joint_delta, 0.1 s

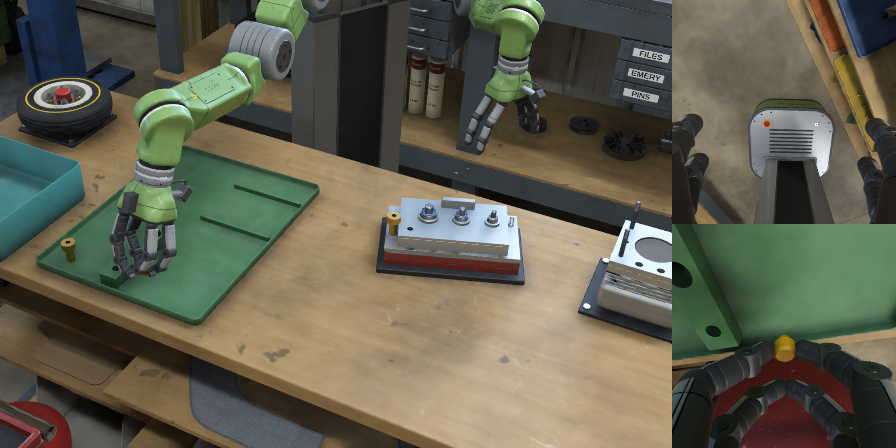R joints 58 43 7 50 149 93 72, 419 -776 69, 14 -35 -93, 93 37 0, 13, tips 19 -13 146, 18 16 146, -18 6 146, -18 -5 146. L joints -26 -33 70 72 125 141 -118, 386 45 54, 0 0 -100, 0 -100 0, 126, tips 18 74 147, 18 -74 147, -18 -74 147, -18 74 147. Torso joints 726. Base. Camera 1514 -1118 984, -67 45 -60, 54 84 2

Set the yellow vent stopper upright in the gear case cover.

R487471542544458579485487t500508497i500489496m500487494r500513494 L501500500500500500500500 B500500500
